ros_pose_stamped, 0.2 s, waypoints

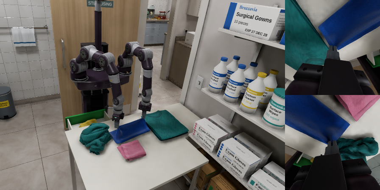R 406 -27 904, 0 -1 -100, 76 -65 1, 4. L 383 219 905, -1 0 -100, -66 -75 1, 2. Base. Camera 1437 -533 1815, -72 49 -48, 51 85 10
right_pose: {position: {x: 0.4056, y: -0.0267, z: 0.9041}, orientation: {x: 0.909, y: 0.416, z: -0.002, w: 0.004}}
right_gripper: {position: 0.0037}
left_pose: {position: {x: 0.3833, y: 0.2190, z: 0.9054}, orientation: {x: 0.936, y: -0.352, z: -0.004, w: 0.001}}
left_gripper: {position: 0.0016}
base: {forward: 0.0000, left: 0.0000, turn_left: 0.000}

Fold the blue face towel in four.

right_pose: {position: {x: 0.3980, y: -0.0274, z: 0.9018}, orientation: {x: 0.908, y: 0.419, z: -0.002, w: 0.001}}
right_gripper: {position: 0.0007}
left_pose: {position: {x: 0.3747, y: 0.2177, z: 0.9027}, orientation: {x: 0.938, y: -0.347, z: -0.004, w: 0.002}}
left_gripper: {position: 0.0001}
base: {forward: -0.0002, left: 0.0000, turn_left: 0.000}
